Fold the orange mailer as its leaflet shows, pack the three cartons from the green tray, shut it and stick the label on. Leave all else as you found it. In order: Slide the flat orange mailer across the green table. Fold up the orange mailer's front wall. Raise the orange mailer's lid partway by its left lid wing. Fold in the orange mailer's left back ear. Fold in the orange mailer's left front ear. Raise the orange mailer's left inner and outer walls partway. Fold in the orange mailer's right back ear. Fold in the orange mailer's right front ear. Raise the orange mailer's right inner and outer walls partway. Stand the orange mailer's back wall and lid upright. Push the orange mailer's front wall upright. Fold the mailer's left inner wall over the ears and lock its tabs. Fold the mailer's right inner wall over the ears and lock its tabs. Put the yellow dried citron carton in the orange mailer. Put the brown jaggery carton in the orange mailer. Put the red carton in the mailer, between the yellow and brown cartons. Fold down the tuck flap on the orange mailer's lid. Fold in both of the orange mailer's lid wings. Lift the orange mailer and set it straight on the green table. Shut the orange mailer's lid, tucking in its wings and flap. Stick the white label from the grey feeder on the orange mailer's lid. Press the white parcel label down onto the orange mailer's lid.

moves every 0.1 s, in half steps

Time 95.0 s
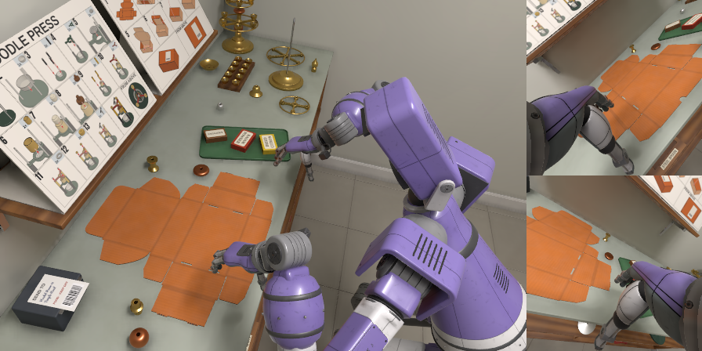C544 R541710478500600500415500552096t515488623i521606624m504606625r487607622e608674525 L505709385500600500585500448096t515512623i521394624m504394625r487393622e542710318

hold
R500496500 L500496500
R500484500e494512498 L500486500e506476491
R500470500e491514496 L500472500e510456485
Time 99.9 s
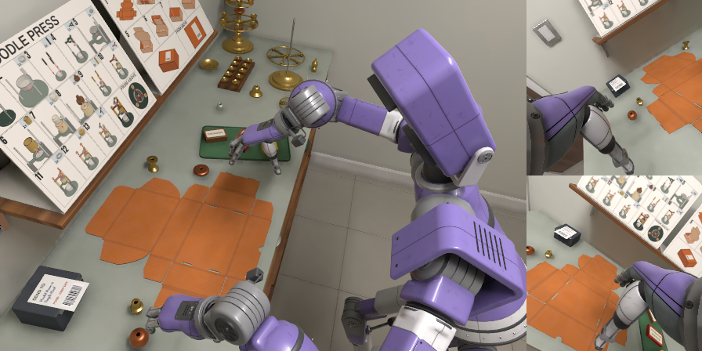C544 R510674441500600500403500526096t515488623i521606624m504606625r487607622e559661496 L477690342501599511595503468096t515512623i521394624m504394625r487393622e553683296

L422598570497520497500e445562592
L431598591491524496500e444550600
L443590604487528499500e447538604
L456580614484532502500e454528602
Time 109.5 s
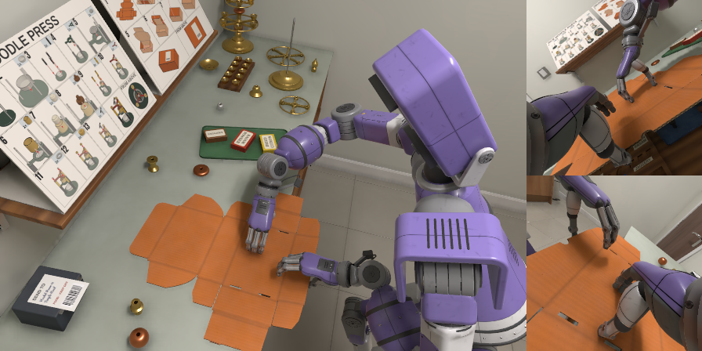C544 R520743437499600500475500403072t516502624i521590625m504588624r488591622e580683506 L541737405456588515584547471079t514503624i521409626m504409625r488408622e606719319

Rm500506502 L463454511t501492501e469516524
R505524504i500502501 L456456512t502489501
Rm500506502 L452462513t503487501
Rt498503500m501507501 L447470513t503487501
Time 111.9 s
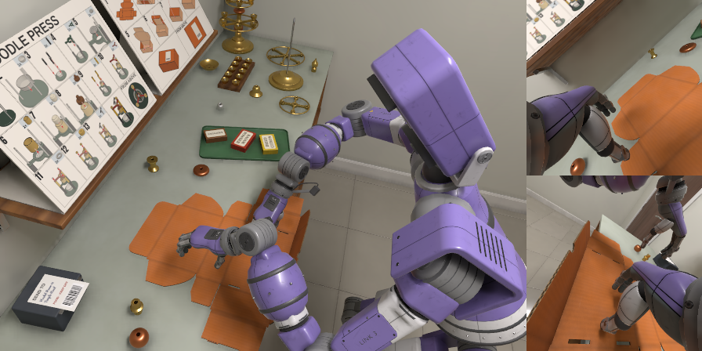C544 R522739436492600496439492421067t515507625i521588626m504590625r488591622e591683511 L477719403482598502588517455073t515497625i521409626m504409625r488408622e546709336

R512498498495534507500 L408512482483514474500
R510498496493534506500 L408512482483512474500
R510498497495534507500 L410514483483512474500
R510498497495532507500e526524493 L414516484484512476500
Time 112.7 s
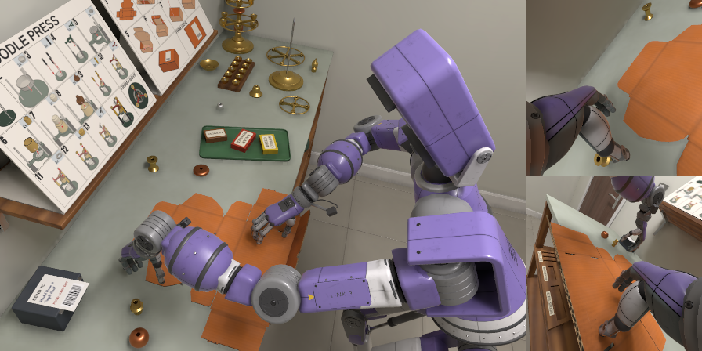C544 R526738435480598495410480462072t515503625i521590626m504591625r488591622e604696508 L446733398515597482578477442073t515497625i521409626m504409625r488408622e523682359

R510498496495534507500 L494562509499500504500
R510504497495534507500 L499528504
R507516499496522505500
R503528499499508502500 L504502500
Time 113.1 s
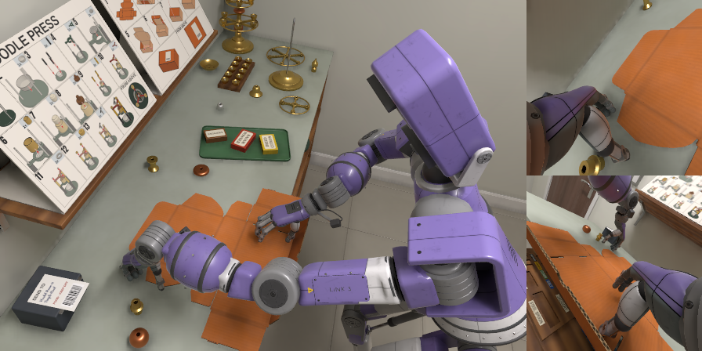C544 R528739435475597496405474484072t515503625i521590626m504591625r488591622e608704502 L445741399514597481578478442073t515497625i521409626m504409625r488408622e523683362

R500522500 L516502502
R500512500501500498500 L531502504
R497508503503500488500t500500499 L525498502
R495510507503500475500 L509494499500502500500
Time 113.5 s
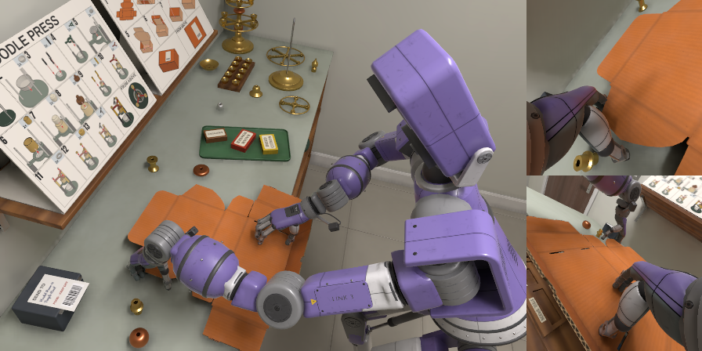C544 R528742435479598497403478485073t515503625i521590626m504591625r488591622e607704501 L450740399513597481579478442073t515497625i521409626m504409625r488408622e526689358

R493510508504500469500 L502492501501504498500
R494512510506500468500e451484498 L500490500501504498500i501501500
R493514512506500468500e452484496 L500488500500504500500
R495516513504500469500 L500490500500504500500
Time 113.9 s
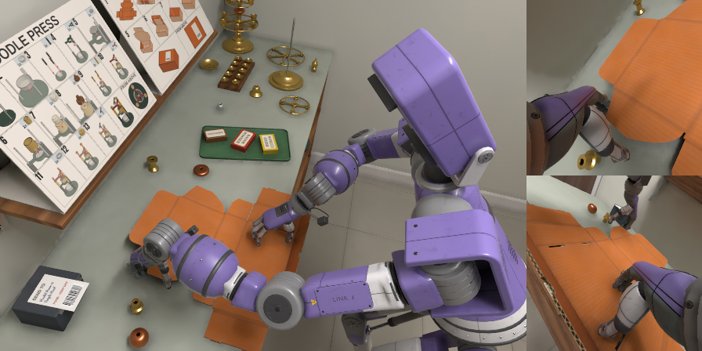C544 R527743436500600500401500485073t515503624i521590626m505591625r488591622e597702500 L450738399513597481577478440073t515497625i521409625m504409625r488408622e526688357

R500518511503500477500
R503522510i499502500m499500501
R505524509504502491500
R505524509m498501501
Ri499502499 Li501502500
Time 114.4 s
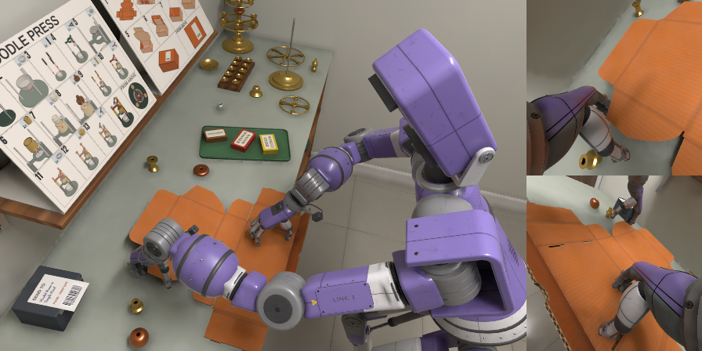C544 R527742437507600500402507484072t515503624i522590626m505590625r488591622e594701500 L450737399513597481576478440073t515497625i521408625m504409625r488408622e525687357

L500496500
L512476498500504500500
Ri498503500m498501502 L526450493500508500500i500502500
L536430491500510500500
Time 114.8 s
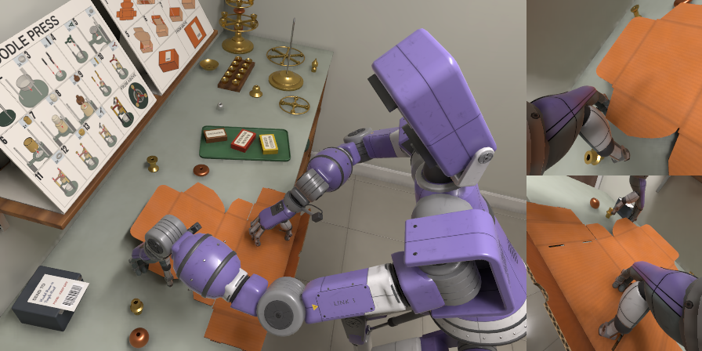C544 R527743437507600500402507484072t515503624i521589625m505590624r488591622e594701500 L452732398512597481575478438074t515497625i520407625m504409625r488408622e526689354

Rm498502502 L539420488501514503500i501505501
Rm498502502 L547420485505518504500i502506501
L554424483507518505500i502506501
Ri499504500 L560432479509516506500i503506501
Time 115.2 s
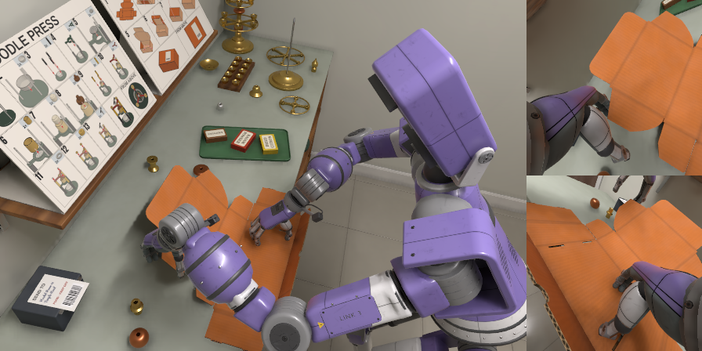C544 R527742437507600500402507484072t515503624i521590625m504590624r488591622e594701500 L462714394506598483569483429073t515497625i520409625m504409625r488408622e528691343

L568438476510516508500e521514437
Rm498503502 L576446472511518509500
L580456472512518507500
Rm497502503 L582468473512516507500
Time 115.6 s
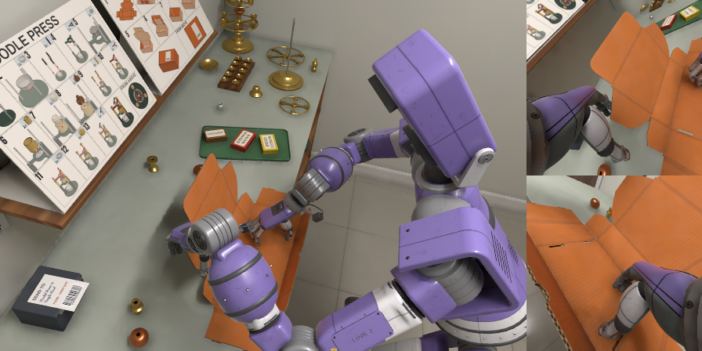C544 R527742437507600500402507484073t515503624i521590625m504590625r488591622e594701500 L478702389497600491560495420072t515497625i522412626m504409625r488408622e534694329

L586480470512516507500i500501500
Rm497503503 L586492470513516505500
Ri500500501 L590502469513516505500i499500500
Ri501498501 L590514469513516505500i499499500
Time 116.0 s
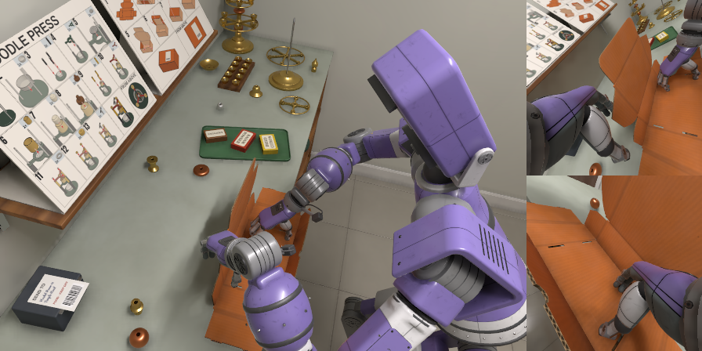C544 R527742437506600501402506484074t515503624i520594625m504589625r488591622e594701500 L498699382490600502551507414072t515497625i522411626m504409625r488408622e547700315

Ri501497500 L580520474511514504500e585526450
Rm497505502 L518508492502504501500
Ri501498499 L445490512491492494500
R503524510 L410484520487486490500
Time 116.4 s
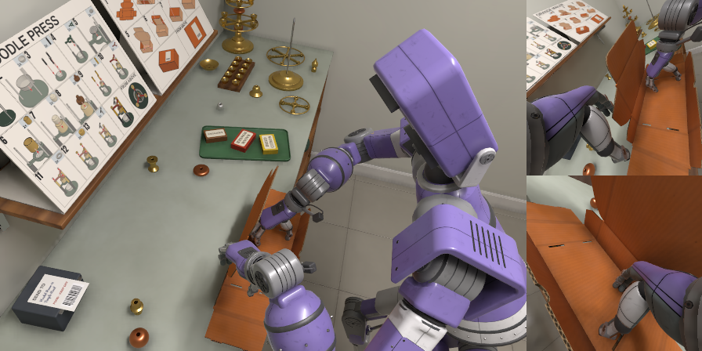C544 R527742437506600501402506484073t515503624i521590625m504590625r488591622e594701500 L502700380489599504548509413073t515497625i521410626m504409625r488408622e552701312

L404488518487486490500
Ri500501501 L406498509488486493500
Rm497506503 L404508502488484493500
L413520495490482492500
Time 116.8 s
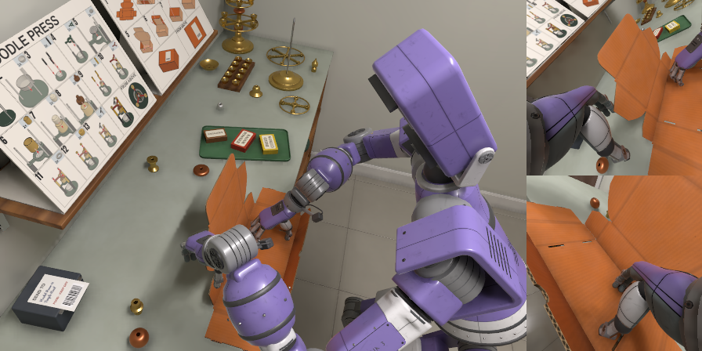C544 R527742437507600501402507484072t515503624i522591626m504590625r488591622e594701500 L482699381496600494557498418073t515497625i521410626m504409625r488408622e538694321

Ri499500500 L426528492492478493500
Rm496506502 L452536485495474491500i500500499
Rm496507502 L476542479497470490500i500499500
L487546478499468491500
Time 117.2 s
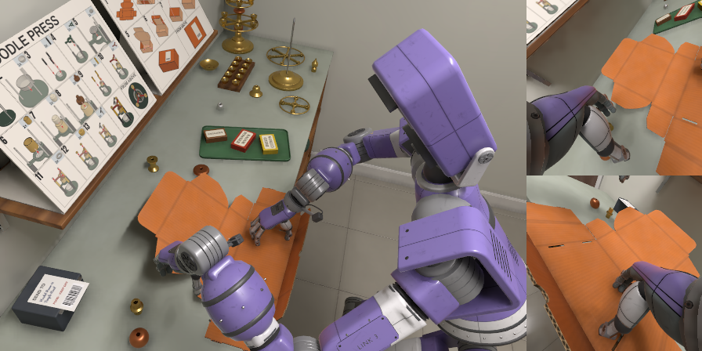C544 R527742437506600501402507484072t515503624i521591626m504590625r488591622e594701500 L472707378505599491571490431073t515497625i521410625m504409625r488408622e535693325

Rm496507502 L489546478499468491500
Rm496507502 L492528488500480494500
Rm496508502 L496512499
hold
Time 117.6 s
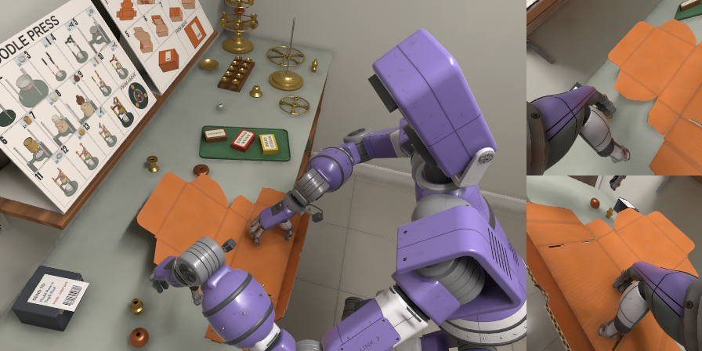C544 R527742437507600501402507484073t515503624i521591626m504590625r488591622e594701500 L471713375511599493581486442073t515497625i521409626m504409625r488408622e537695325

hold
L497500501
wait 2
Rm496509502 L495502502
hold
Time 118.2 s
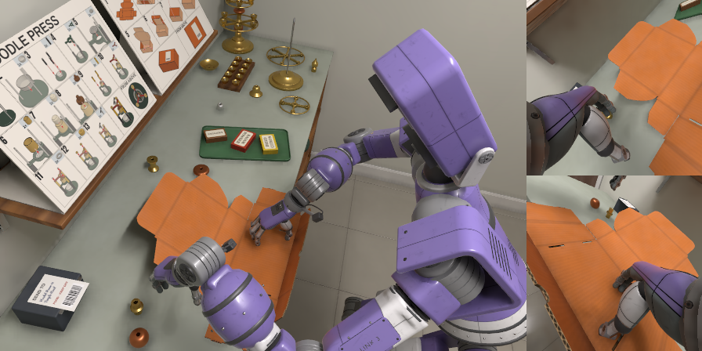C544 R527742437507600501402507484073t515503624i521591626m504590625r488591622e594701500 L471713375511599492580487442073t515497625i521409626m504409625r488408622e537695325

hold
hold
L512524507496492494500
Rm496509502 L527548513493484491500
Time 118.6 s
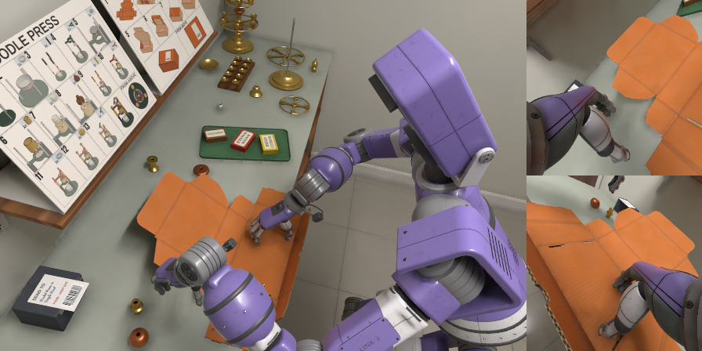C544 R527742437507600501402507484073t515503624i521591626m504590625r488591622e594701500 L473716376514599491582483446073t515497625i521409626m504409625r488408622e537696325

Rm496510501 L532556513494482489500
L530554512494482489500
L525560512495484491500
L520562515496490494500
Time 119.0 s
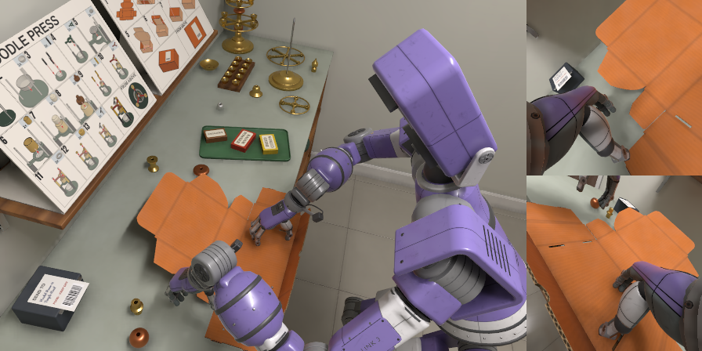C544 R527742437507600501402507484073t515503624i521591626m504591625r488591622e594701500 L480728378522597489587476457073t515497625i521409626m504409625r488408622e542701327

Ri501499500 L514560519497496497500
L514558523
L520538536
L528514544502502501500
